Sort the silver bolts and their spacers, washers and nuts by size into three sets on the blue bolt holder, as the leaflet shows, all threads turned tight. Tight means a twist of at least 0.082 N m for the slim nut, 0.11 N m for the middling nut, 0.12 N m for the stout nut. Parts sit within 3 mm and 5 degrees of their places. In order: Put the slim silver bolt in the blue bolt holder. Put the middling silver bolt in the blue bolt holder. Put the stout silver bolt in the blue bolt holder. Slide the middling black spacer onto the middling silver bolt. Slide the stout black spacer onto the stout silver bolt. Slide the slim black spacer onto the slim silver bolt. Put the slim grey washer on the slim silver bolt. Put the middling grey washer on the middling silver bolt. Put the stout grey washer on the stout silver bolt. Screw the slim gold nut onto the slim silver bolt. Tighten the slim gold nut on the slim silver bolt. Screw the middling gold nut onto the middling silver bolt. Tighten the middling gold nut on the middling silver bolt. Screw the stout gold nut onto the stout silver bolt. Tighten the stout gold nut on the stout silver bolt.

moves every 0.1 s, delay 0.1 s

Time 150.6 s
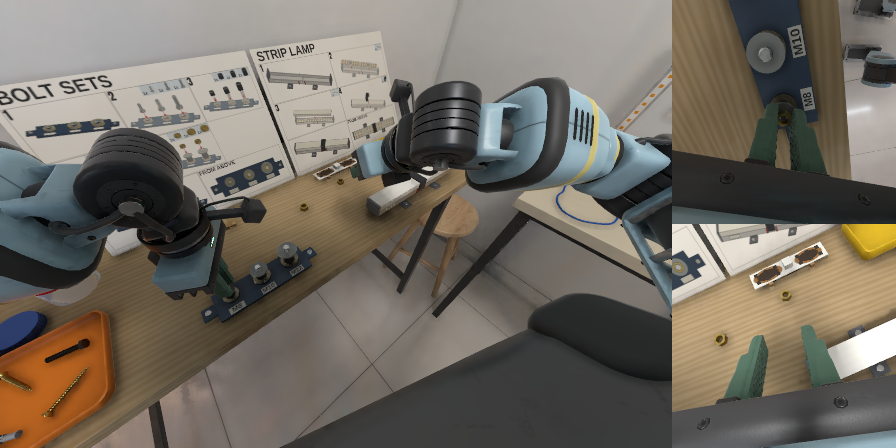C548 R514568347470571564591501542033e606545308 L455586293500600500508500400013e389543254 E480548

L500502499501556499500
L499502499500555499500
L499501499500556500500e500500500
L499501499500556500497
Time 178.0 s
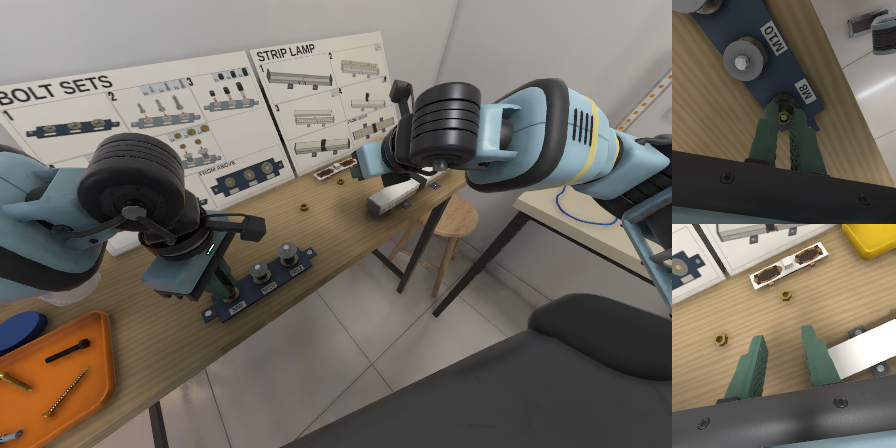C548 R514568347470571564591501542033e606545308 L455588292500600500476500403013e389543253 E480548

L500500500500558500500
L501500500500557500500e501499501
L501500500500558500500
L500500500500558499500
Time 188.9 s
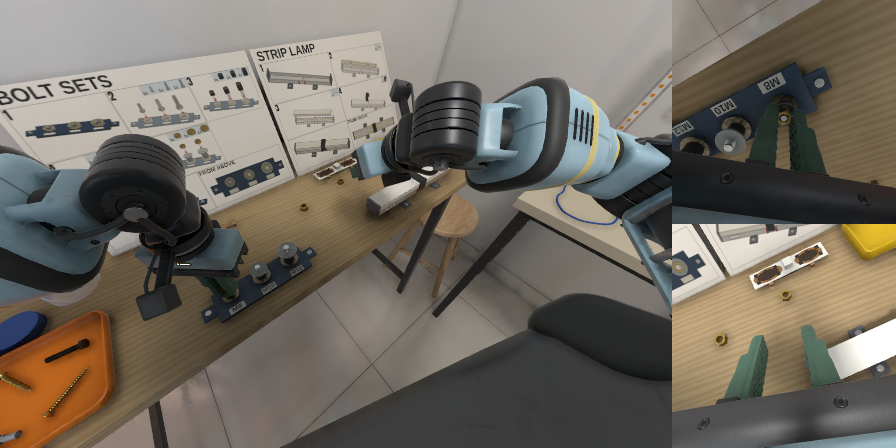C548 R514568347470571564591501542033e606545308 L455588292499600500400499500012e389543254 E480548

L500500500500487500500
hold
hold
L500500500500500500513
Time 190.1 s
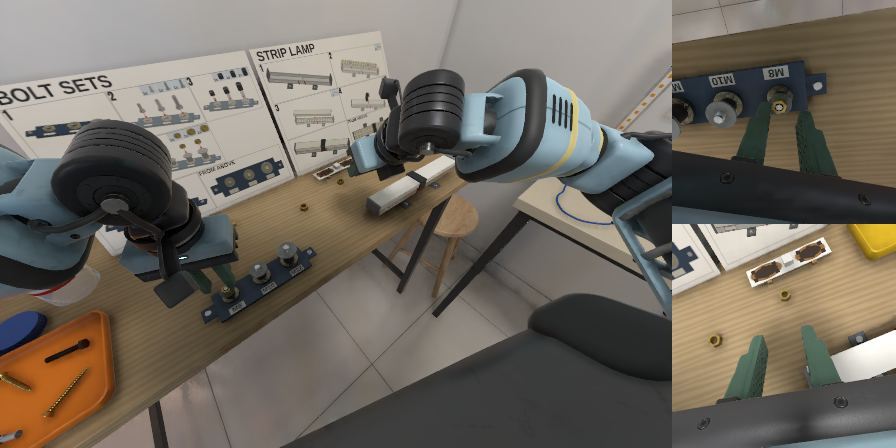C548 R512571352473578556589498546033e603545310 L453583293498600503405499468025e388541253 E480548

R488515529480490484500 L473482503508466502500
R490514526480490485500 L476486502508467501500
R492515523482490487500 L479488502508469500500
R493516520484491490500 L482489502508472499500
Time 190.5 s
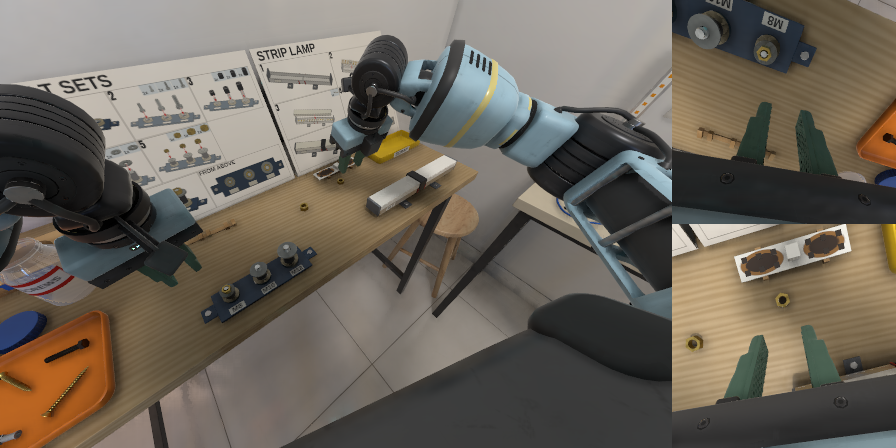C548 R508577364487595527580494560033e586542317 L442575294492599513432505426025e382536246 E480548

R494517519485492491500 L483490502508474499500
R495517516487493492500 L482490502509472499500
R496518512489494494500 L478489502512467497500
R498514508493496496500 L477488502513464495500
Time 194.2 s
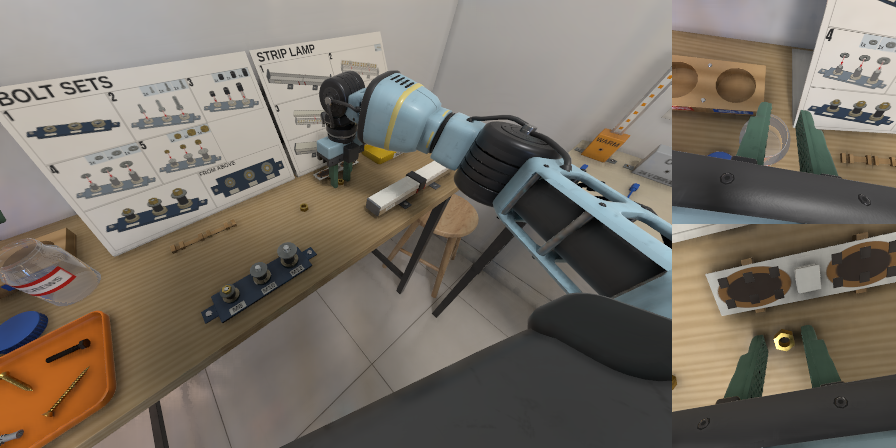C548 R503595372500600500576500565033e560545319 L385553300462566565587500550025e364541204 E480548

hold
hold
R499495499500497500500
R498486496500492500497
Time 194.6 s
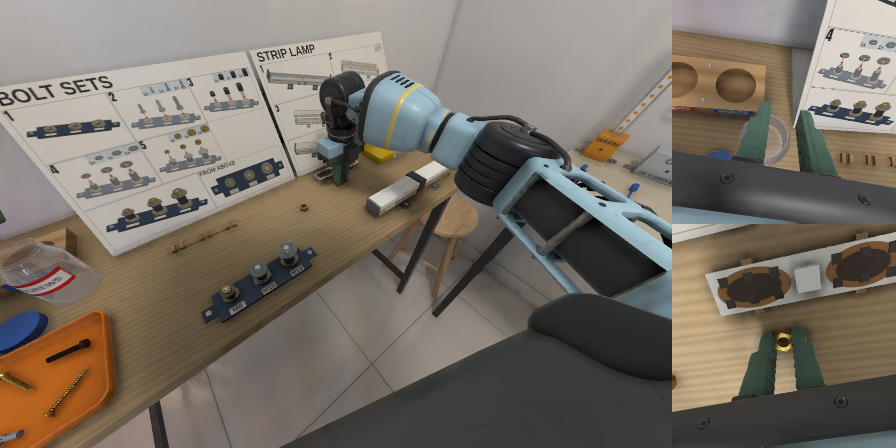C548 R503595372500600500576500565017e560545319 L385553300462566565587500550025e364541204 E480548

R494480489500482500500
R490479480500470500500
R487481475500462500500
R486486473500459500500
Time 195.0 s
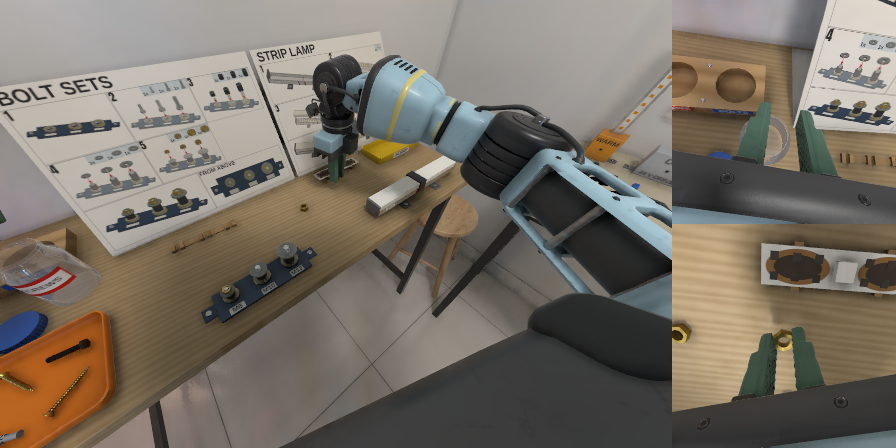C548 R500587365500600500550500587017e561542319 L385553300462566565587500550025e364541203 E480548

R486490473500458499500
R487493475500458499500
R487494475500458500500
R487495475499458500500
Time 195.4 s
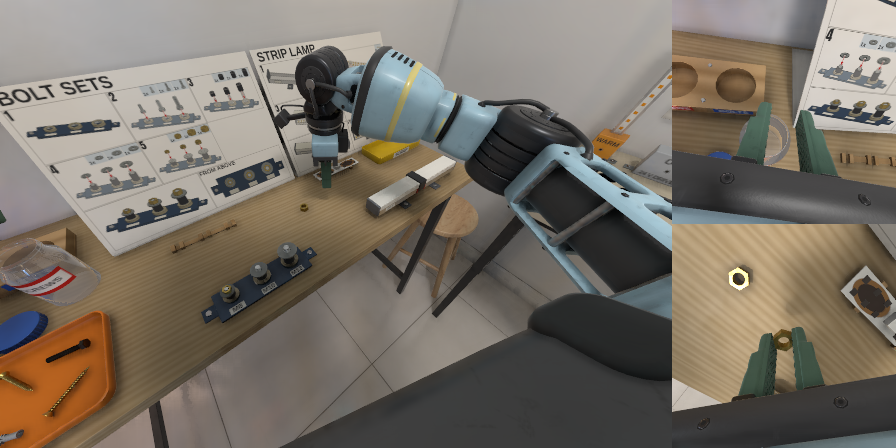C548 R494583354500600501488499599017e562540319 L385553300462566565587500550025e364541204 E480548

R488495476500458499500
R488496477500458499500
R488497477500458500500
R488498477499458500500
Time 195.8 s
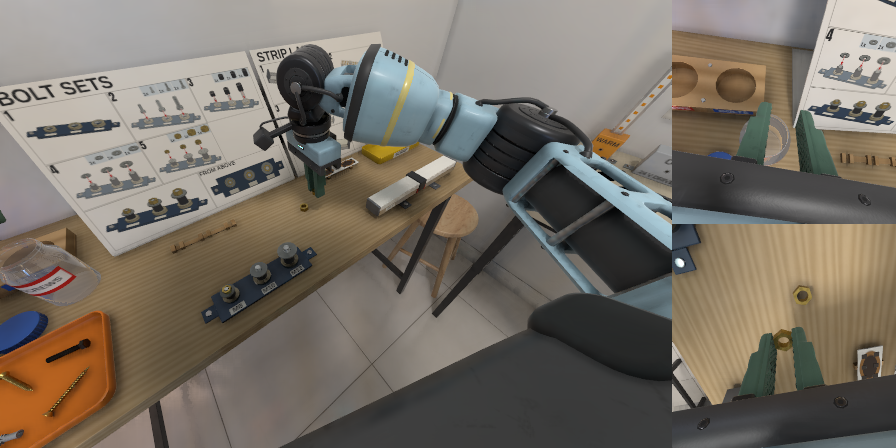C548 R489581344500600501431500572017e561540319 L385553300462566565587500550025e364541204 E480548

R488498477499458500500
R488498478500458500500
R488498478500458499500
R488499477500458499500
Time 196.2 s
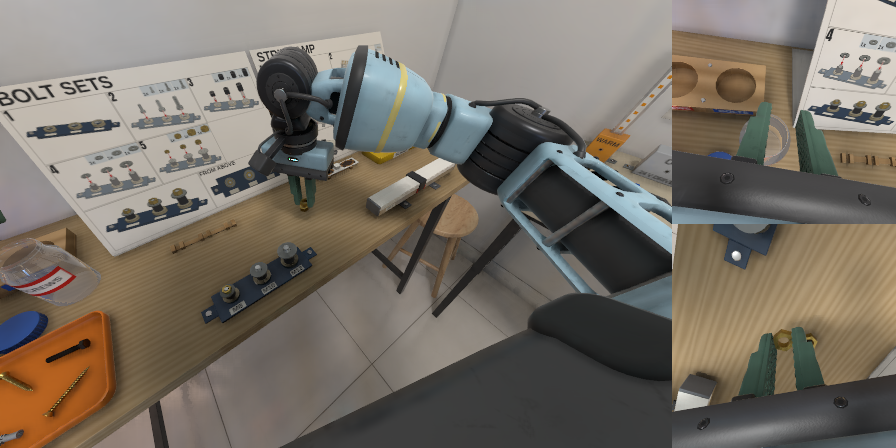C548 R484580334500600500401500517017e559540319 L385553300462566565587500550025e364541203 E480548

R487499476500457500500
R488499476500458500500
R488499476500458500500
R487500475500458500500
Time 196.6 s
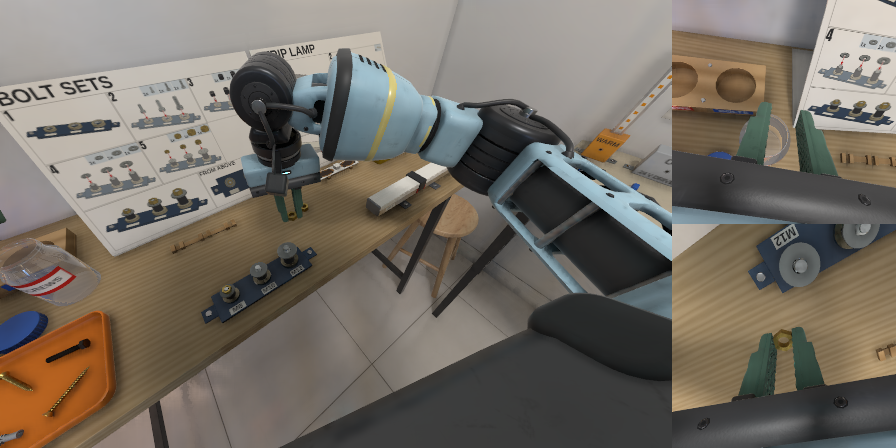C548 R478579323500600500411500454017e555539319 L385553300462566565587500550025e364541204 E480548

R486500475500458500500
R485501473500458499500
R485501472500459499500
R485502469500459500500
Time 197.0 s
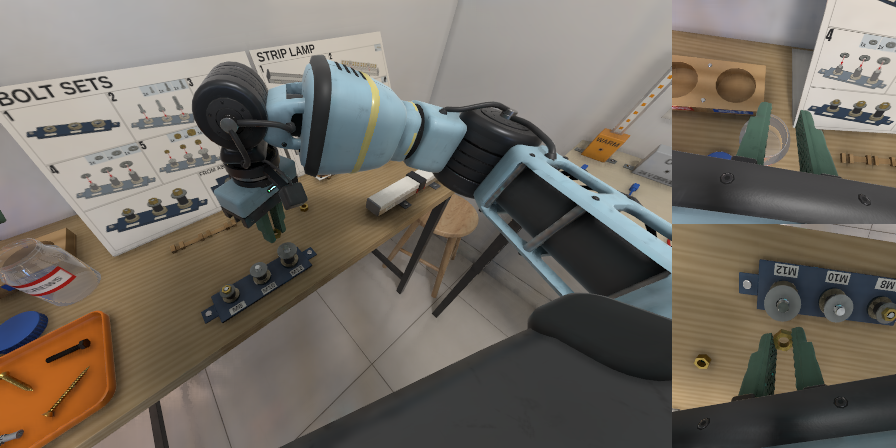C548 R472579312500600500456500410017e549540318 L385553300462566565587500550025e364541204 E480548

R486504471500464500500
R488505477500473500500
R492503486500484500500
R496501494500493500500
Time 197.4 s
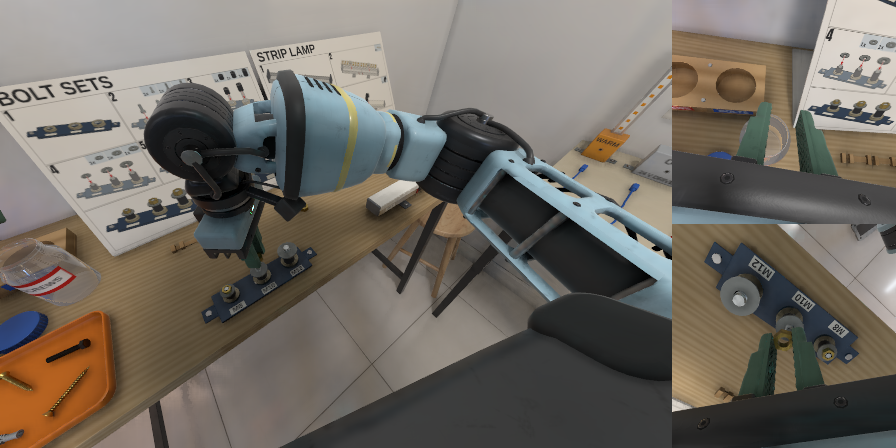C548 R466581301500600500502500400017e542540316 L385553300462566565587500550025e364541204 E480548

hold
R500500500
hold
R500503500500500500496
R501507501
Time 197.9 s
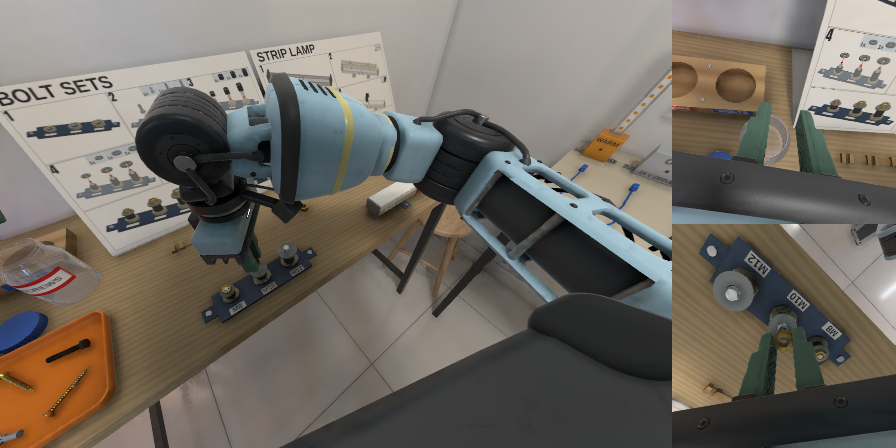C548 R466581300500600500505500400017e540541315 L385553300462566565587500550025e364541204 E480548

R501509501
R500507500
R500505500
R500504500
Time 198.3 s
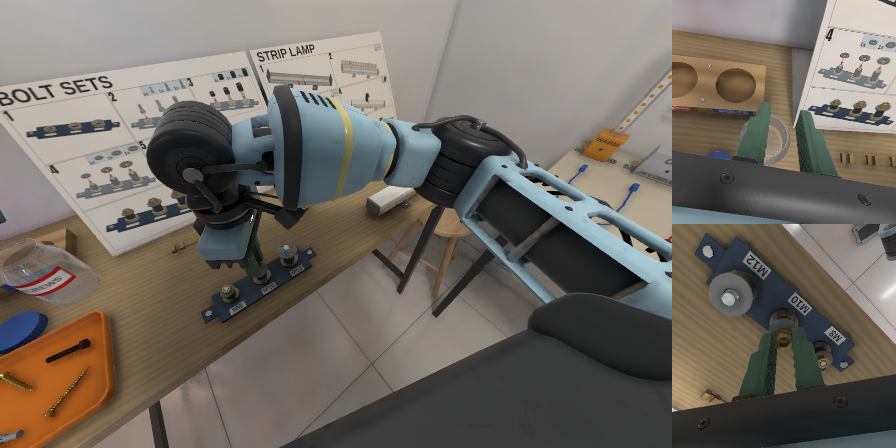C548 R466584300500600500505500400016e541542316 L385553300462566565587500550025e364541203 E480548

R500503500500512500500
R500502500500534500500e500498500
R500502500500550500500
R501502500499555501500
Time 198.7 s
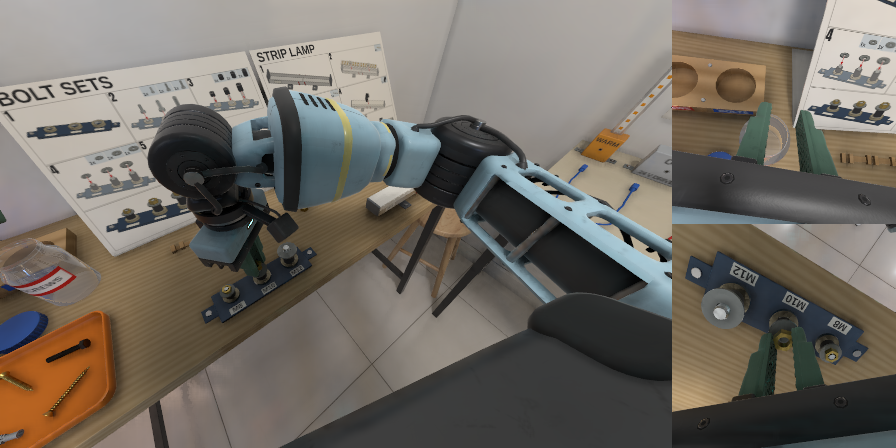C548 R466585300500600500473500404016e541542316 L385553300462566565587500550025e364541204 E480548

R501502500499556501500
R500502500499556500500
R500502500500556500500
R500502500500556500500
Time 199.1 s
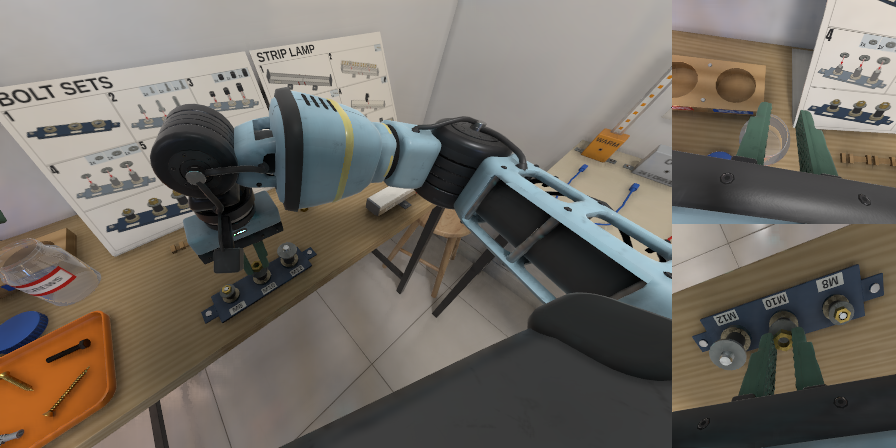C548 R466585300500600500411500455016e541543316 L385553300462566565587500550025e364541204 E480548

R501502500500556501500
R501502500499556501500
R500502500499556500500
R500502500499556500500
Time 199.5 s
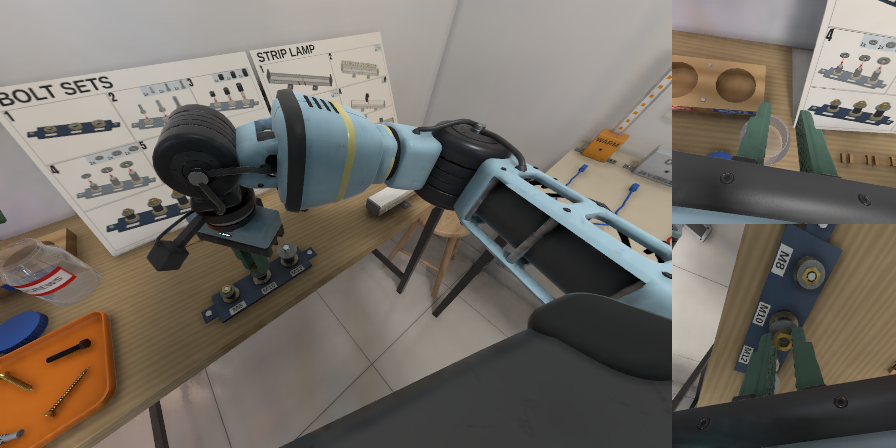C548 R466585300500600500407500536016e541543316 L385553300462566565587500550025e364541204 E480548

R500502499500556500500e502498501
R500502499500556500500e502487501
R500502499500556500500 L500500500
R500502499500556501500e501494500
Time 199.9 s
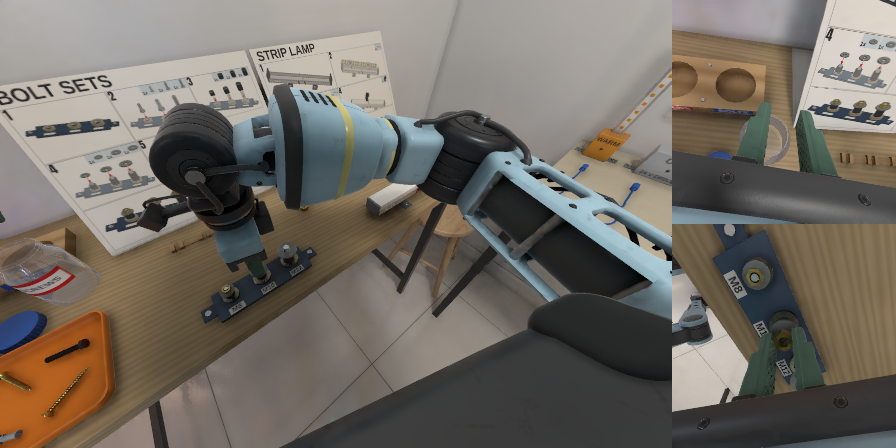C548 R466584300501600500464500593016e541541316 L385552300462566565587500550025e364541204 E480548

R500502499500555501500
R500502499499555500500
R499502499499556500500
R499502499499556500500
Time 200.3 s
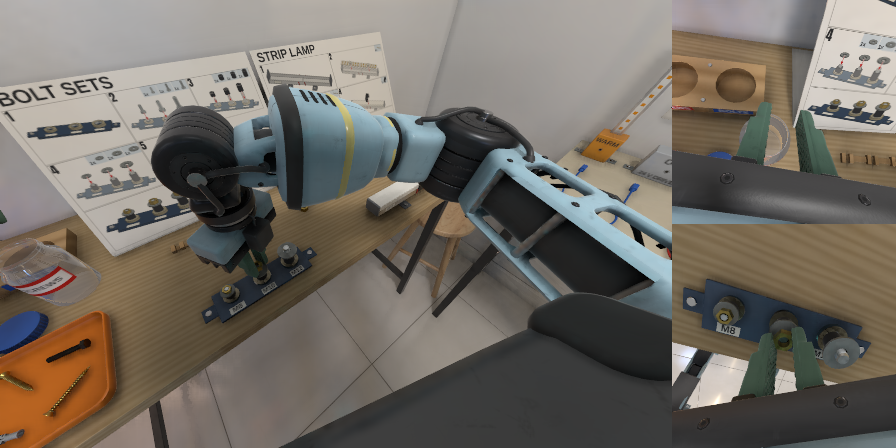C548 R466585300500600500545500589016e542540316 L385553300462566565587500550025e364541204 E480548

R499501499500555501500
R499501499500555501500
R499501500499556501500
R499501500499556501500e499498500
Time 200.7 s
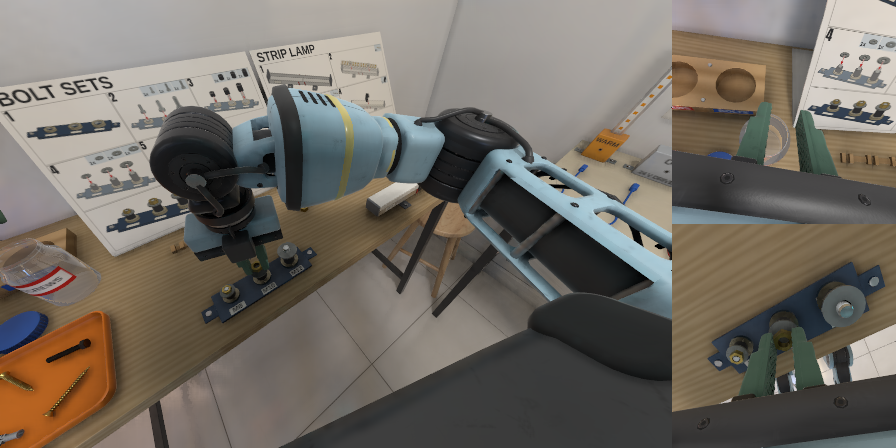C548 R466585300500600500596500527016e541540316 L385553300462566565587500550025e364541203 E480548

R499501500499555500500
R499501500500555500500
R499501500500555501500
R499501500500556501500
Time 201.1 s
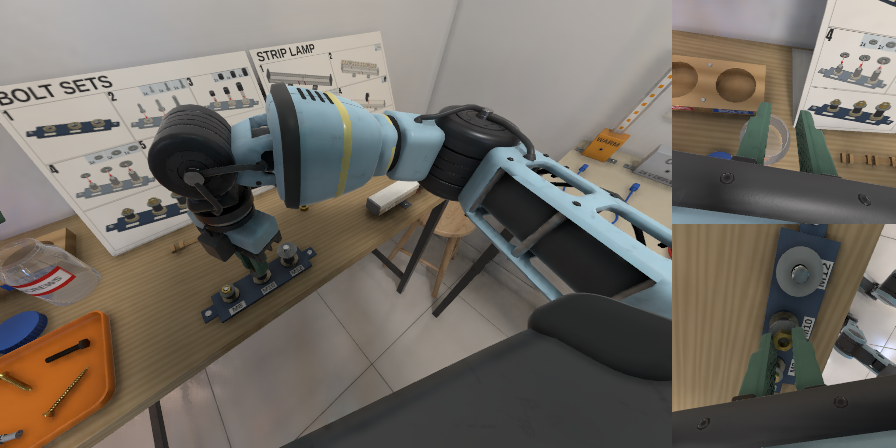C548 R466585300501600500585499447016e541539316 L385553300462566565587500550025e364541203 E480548

R499501500500543501500
R500501500500521500500
hold
hold
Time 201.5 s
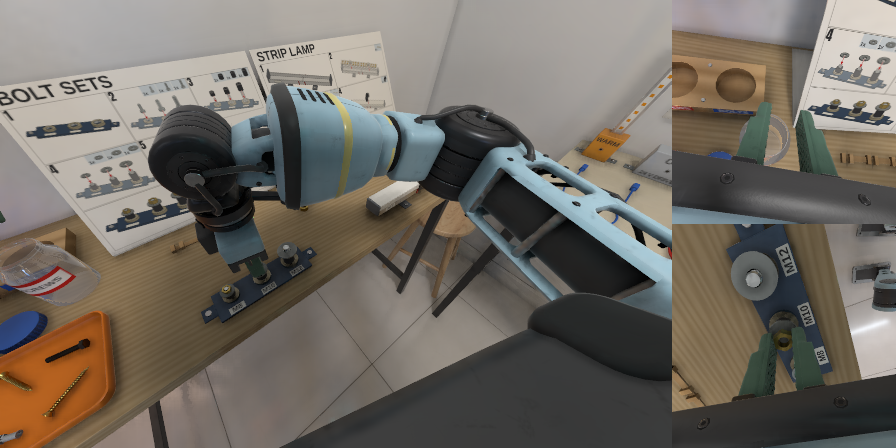C548 R466585300500600500549500413016e541539316 L385553300462566565587500550025e364541204 E480548

R500501500500499500510
R500501500500499500508
hold
hold
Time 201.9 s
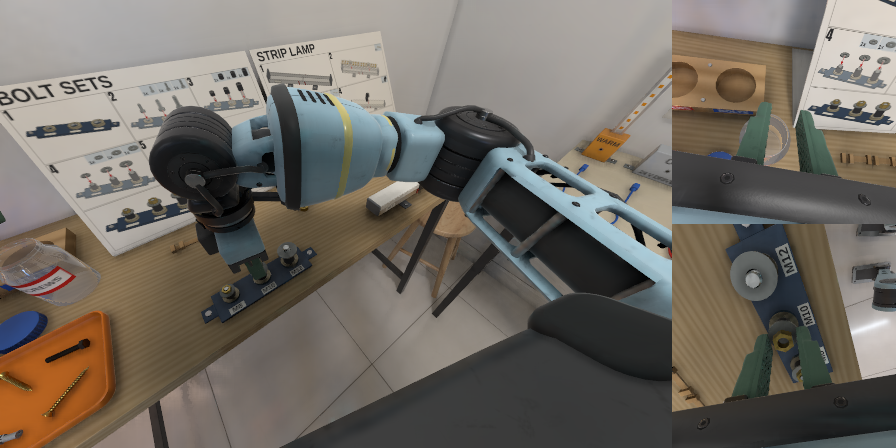C548 R466585300500600500549500413024e541539316 L385553300462566565587500550025e364541203 E480548

R500499500500496500500
R500498500500476500500
R500498501500454500500
R501499501500445500500
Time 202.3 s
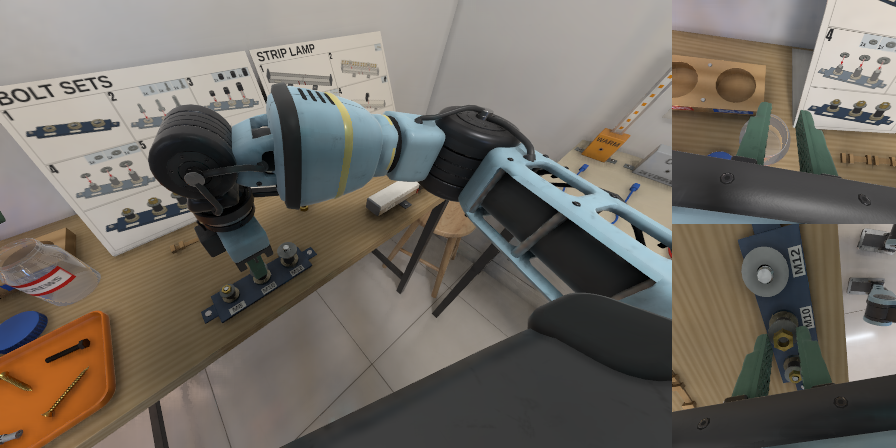C548 R466585300500600500569500428024e541539316 L385553300462566565587500550025e364541203 E480548

R500500500500443500500
R500500499500442500500
R500500500501442500500
R500500500501442500500
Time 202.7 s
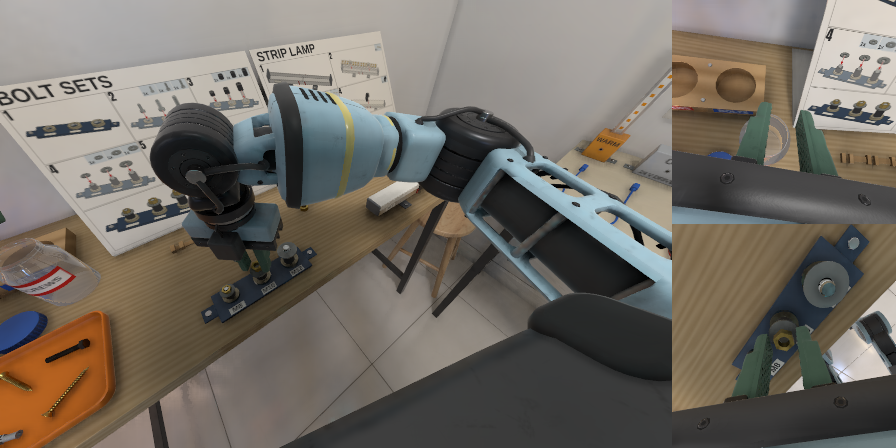C548 R466585300500600500600500505024e542540316 L385553300462566565587500550025e364541203 E480548

R500500500500442499500
R500500500500442499500
R500500500500442500500
R500500500500442500500
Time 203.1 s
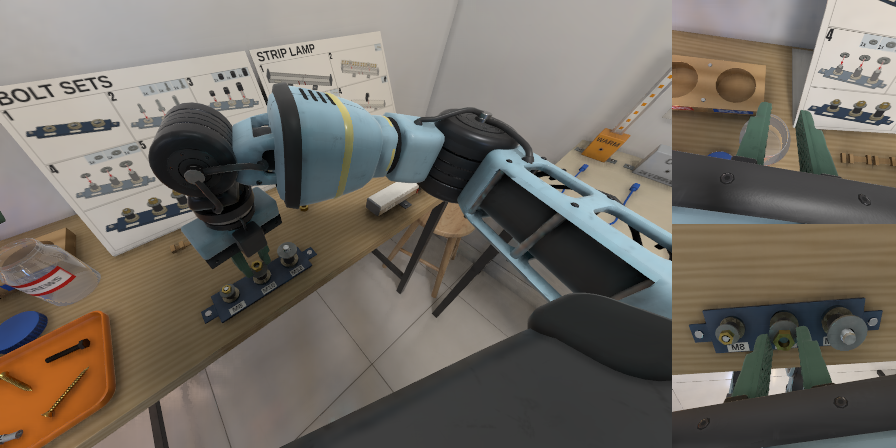C548 R466584300500600500560500580024e541540316 L385553300462566565587500550025e364541203 E480548

R500500500501442500500e500497500
R500500500501442500500
R500500500500443500500
R500500500500442499500
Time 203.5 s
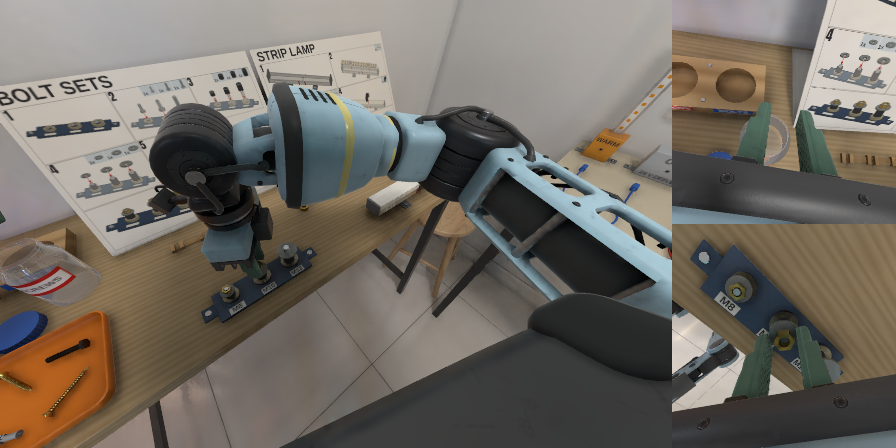C548 R466585300500600500477500597024e542539316 L385553300462566565587500550025e364541204 E480548

R500500500500442499500
R500500500500442500500
R500500500500442500500
R500500500500443500500
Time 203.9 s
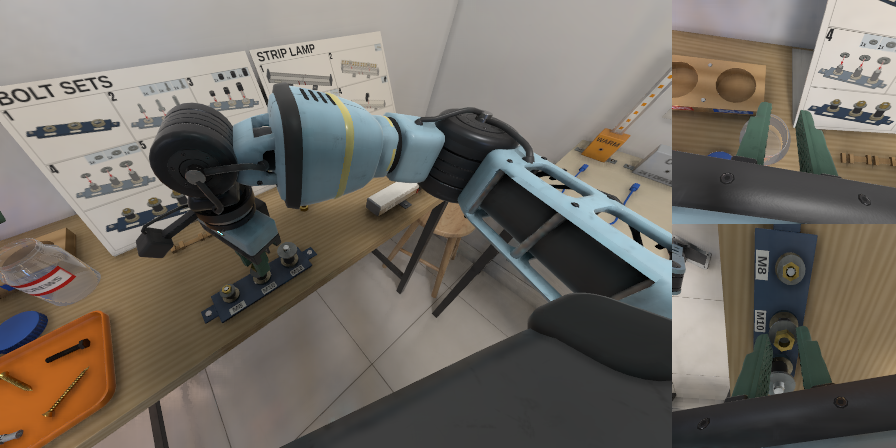C548 R466585300500600500410500545024e542540316 L385553300462566565587500550025e364541204 E480548

R500500500500443500500
R500500500501442499500
R500500500501442499500
R500500500500442500500
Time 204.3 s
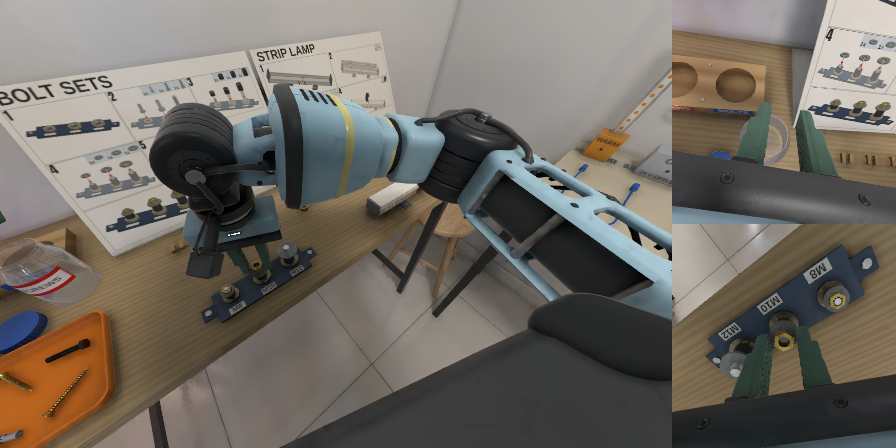C548 R466584300500600500408500460024e542540316 L385553300462566565587500550025e364541203 E480548

R500500500500446500500
R500500500500467500500
R500500500500488499500
hold
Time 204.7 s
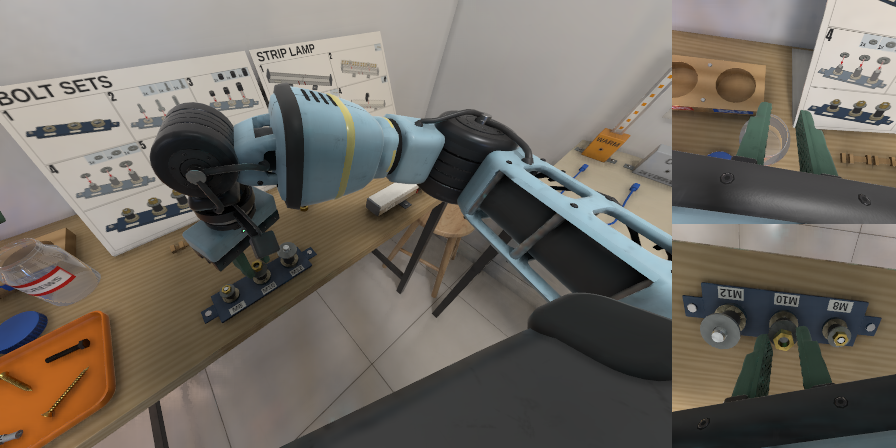C548 R466584300500600500449500414024e542540316 L385553300462566565587500550025e364541203 E480548

hold
R500500500500501500489
hold
hold
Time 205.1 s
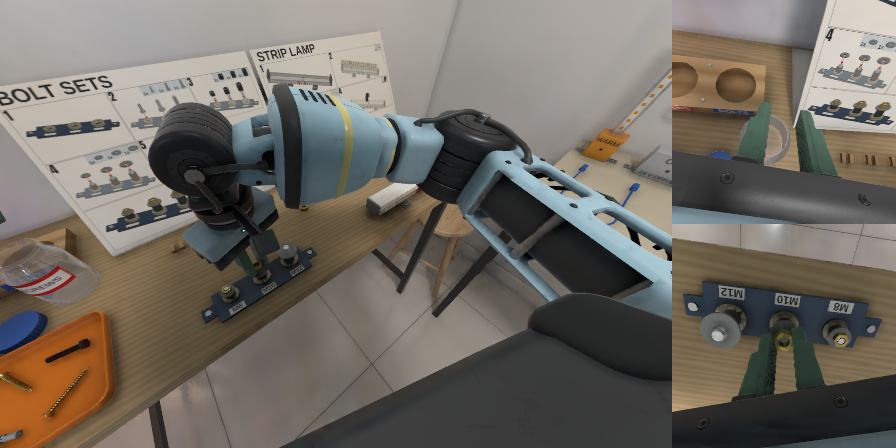C548 R466584300501600500449500414017e541540316 L385553300462566565587500550025e364541203 E480548

hold
R500500500500504500496
R500500500500524500500
R500501500500545500500
R500501500500555501500e500497500
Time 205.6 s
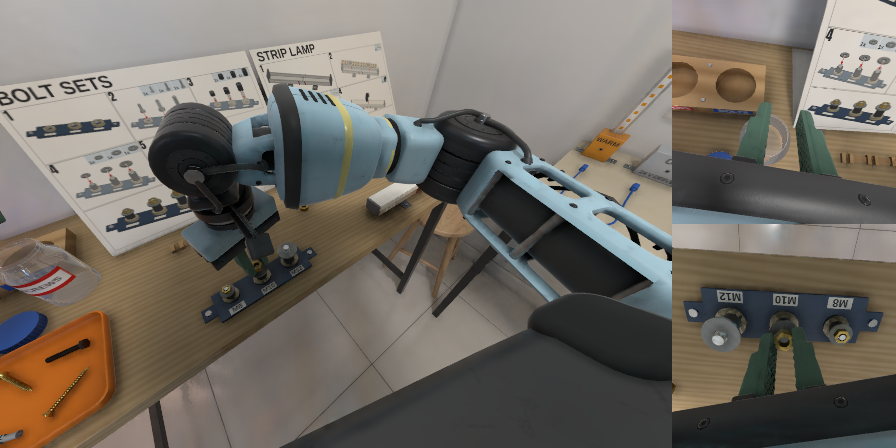C548 R466584300501600500436500423016e541540316 L385553300462566565587500550025e364541203 E480548

R500501500500558501500
R500501500499558501500
R499501500499558500500
R499501500500558500500
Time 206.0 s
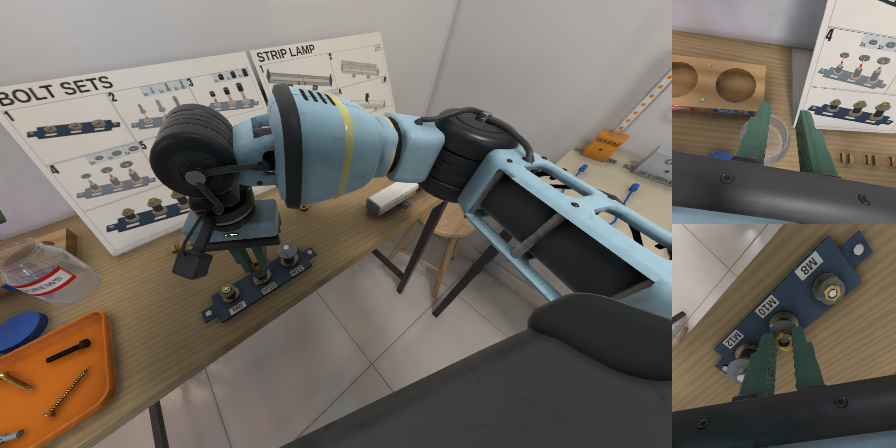C548 R466585300500600500400500497016e542540316 L385553300462566565587500550025e364541204 E480548

R500501500500558500500
R500501500500558501500
R500501500500558501500
R500501500500558500500
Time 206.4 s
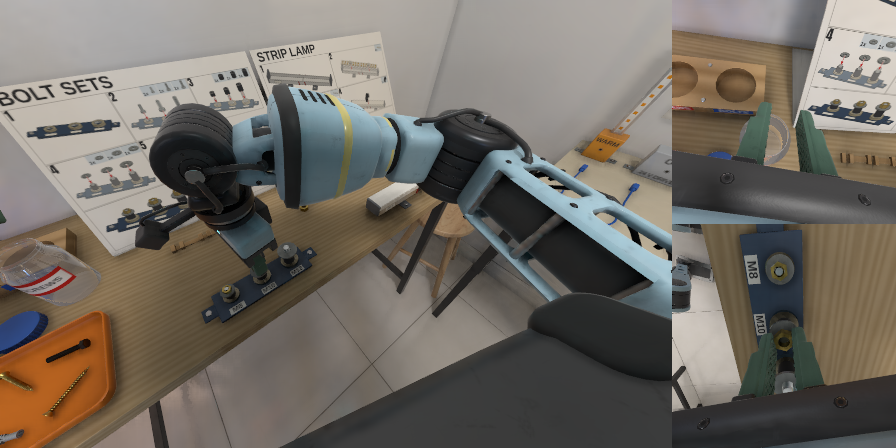C548 R466585300501600499434501575016e541540316 L385553300462566565587500550025e364541204 E480548

R499501500500558500500e500497500
R499501500500558500500
R500501500500557501500
R500501500500557501500
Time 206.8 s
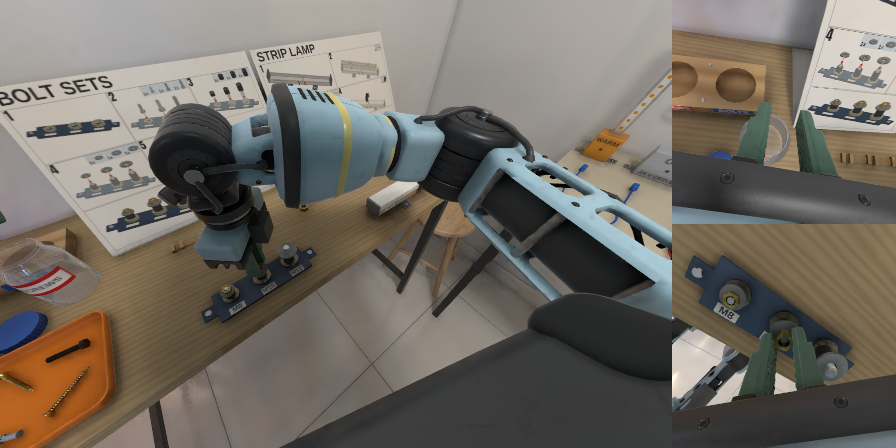C548 R466585300501600499515500599016e541539316 L385553300462566565587500550025e364541204 E480548

R500501500500558500500
R499501500500558500500
R499501500500558500500
R500501500500558500500
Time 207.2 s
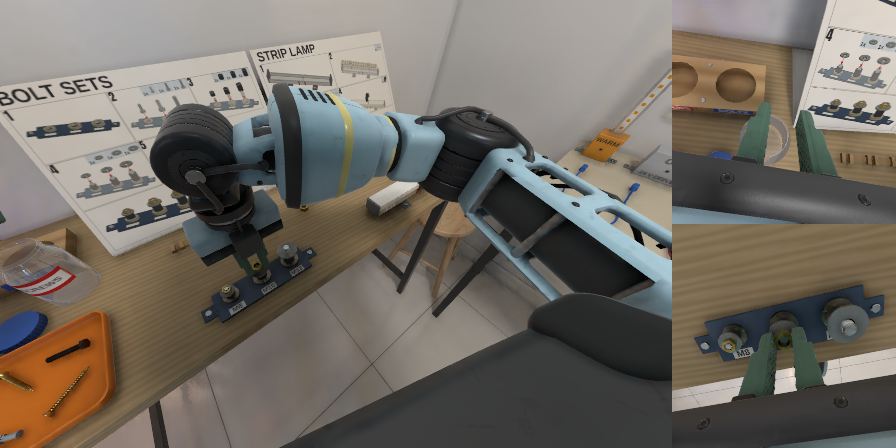C548 R466585300500600500585500553016e542539316 L385553300462566565587500550025e364541204 E480548

R500501500500558500500e500497500
R500501500500558501500
R500501500500558501500
R500501500500558500500
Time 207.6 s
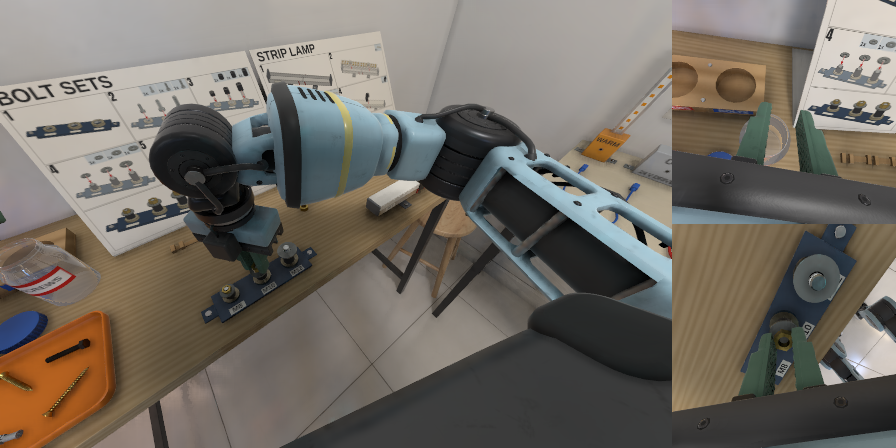C548 R466585300500600500595500468016e542539316 L385553300462566565587500550025e364541204 E480548

R499501500499554500500
R499501500500534500500
R500500500500512500500
hold
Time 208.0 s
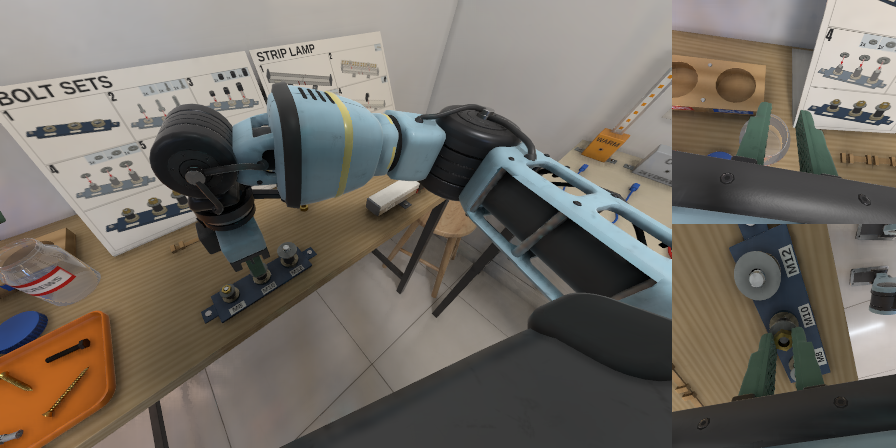C548 R466585300501600500550499413016e542539316 L385553300462566565587500550025e364541204 E480548

hold
R500500500500500500510
R500500500500500500508
hold
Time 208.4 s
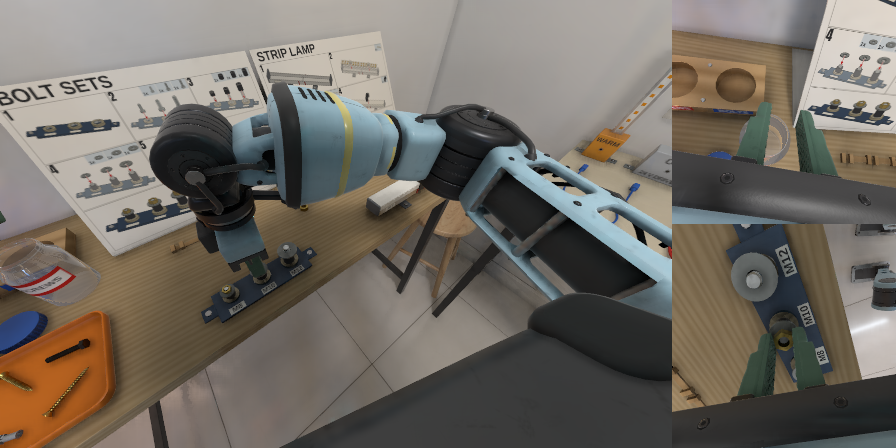C548 R466585300500600500549499413025e542539316 L385553300462566565587500550025e364541203 E480548

hold
R500500500500487500500
R500500500500464500500
R500500500500448500500
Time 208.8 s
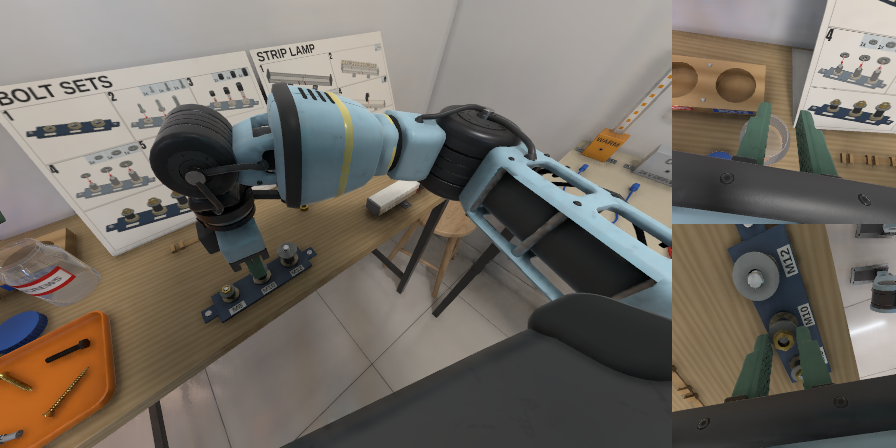C548 R466585300500600500555499417024e542539316 L385553300462566565587500550025e364541203 E480548

R500500500500443500500
R500500500500442500500
R499500500500442500500
R499500500501442500500
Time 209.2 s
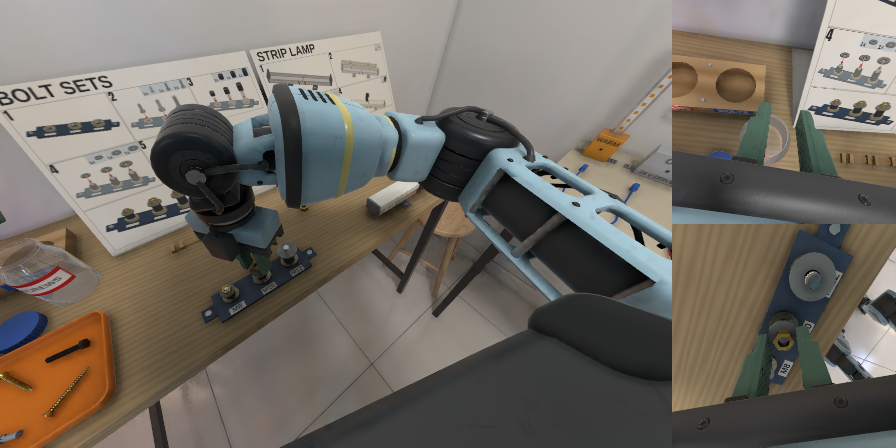C548 R466585300501600499599499484024e542539316 L385553300462566565587500550025e364541203 E480548

R500500500501442500500
R500500500500442500500
R500500500500442500500
R500500500500442500500
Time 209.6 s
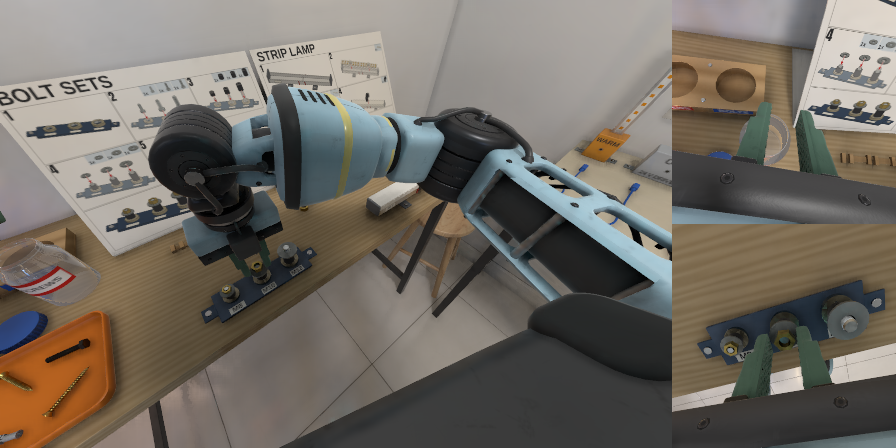C548 R466585300500600500576500565024e541540316 L385553300462566565587500550025e364541204 E480548

R500500500500442500500
R500500500500442500500
R500501500500443500500
R501501500500443500500
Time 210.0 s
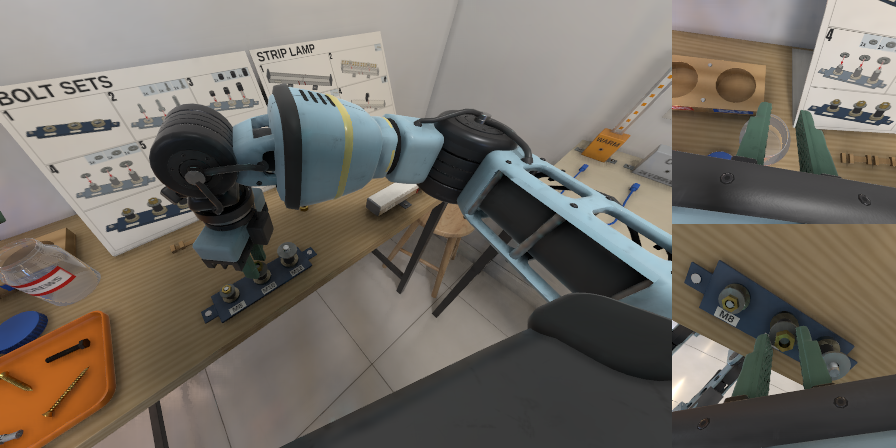C548 R466585300500600500498500600024e541540316 L385553300462566565587500550025e364541203 E480548

R500500500500442500500
R500499500501442500500e500496500
R500500500501442500500
R500500500500442499500
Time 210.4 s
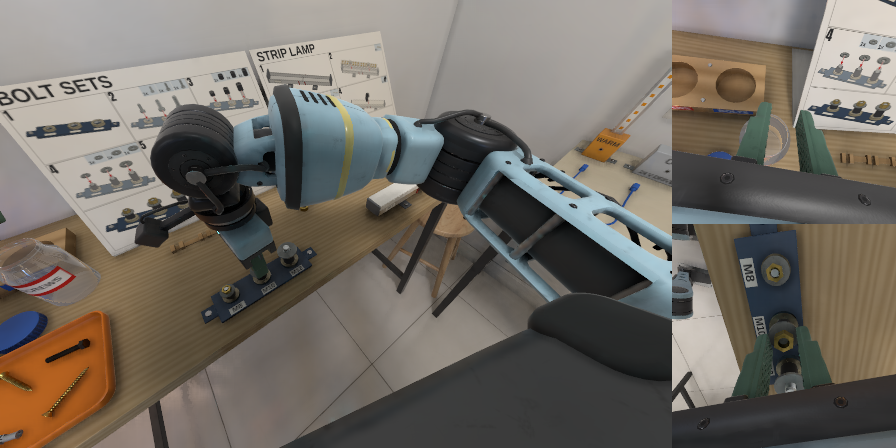C548 R466585300500600500423500563024e542540316 L385553300462566565587500550025e364541203 E480548

R500500500500442499500
R500500500500442500500
R500500500500443500500
R500500500500443500500
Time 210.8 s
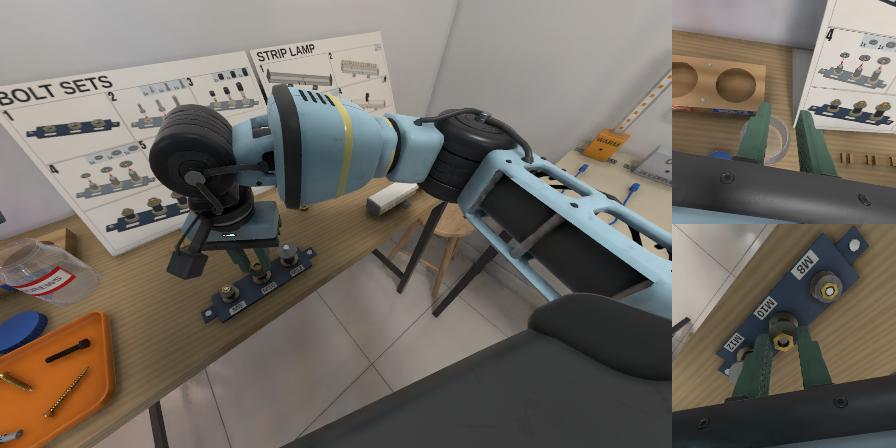C548 R466585300500600500402500481024e542540316 L385553300462566565587500550025e364541203 E480548

R500500500500442500500
R500500500500455500500
R500500500500478500500
hold
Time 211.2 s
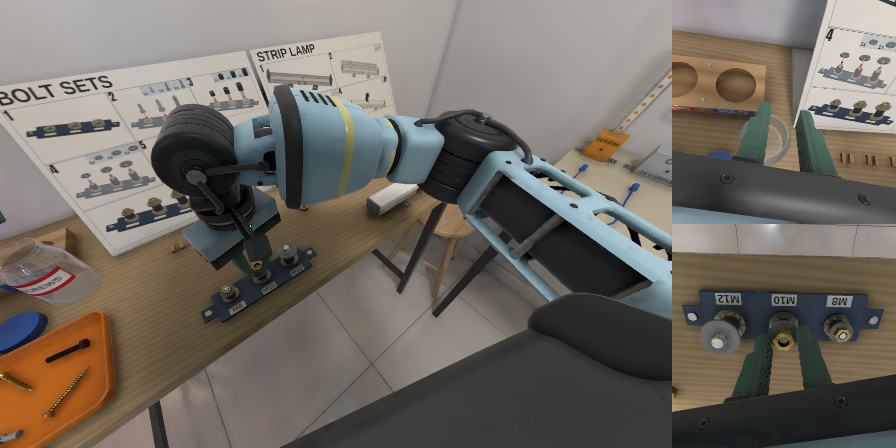C548 R466585300500600499445499417024e542540316 L385553300462566565587500550025e364541203 E480548

hold
R500500500500501500489
hold
hold
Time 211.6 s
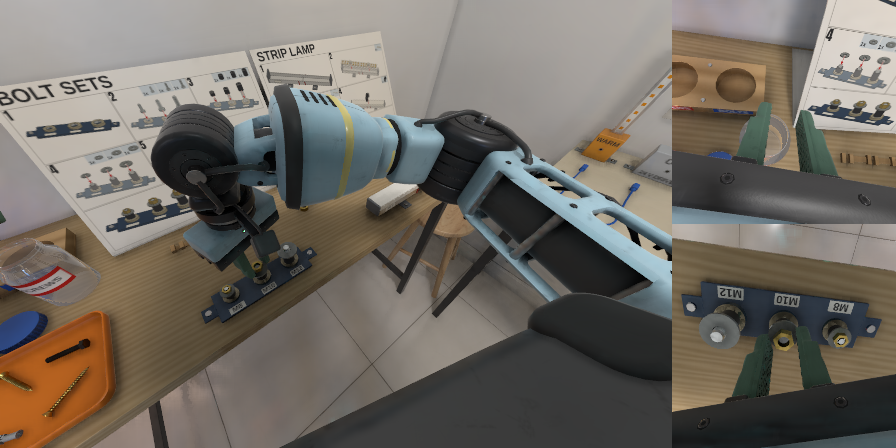C548 R466585300500600499449499414018e542540316 L385553300462566565587500550025e364541203 E480548

hold
R500500500500504500496
R500500500500524500500
R500501500500546500500
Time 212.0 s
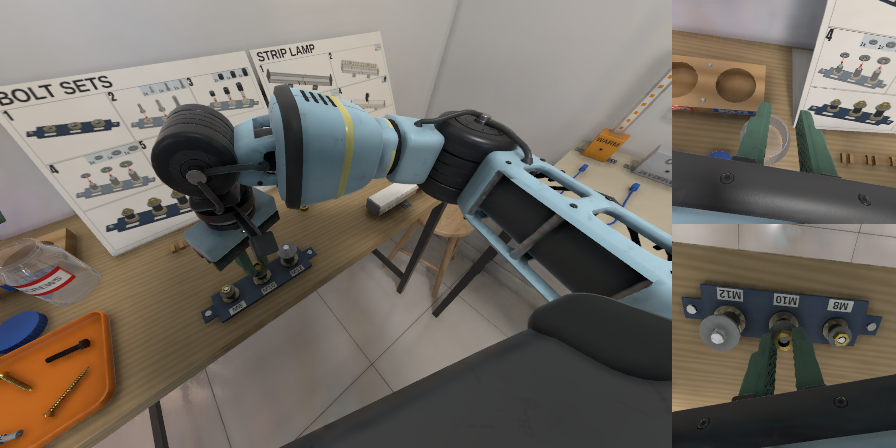C548 R466585300500600499443499418017e542540316 L385553300462566565587500550025e364541203 E480548

R500501500500555500500
R500501500500557500500
R500501500500558500500e500497500
R500501499499558500500
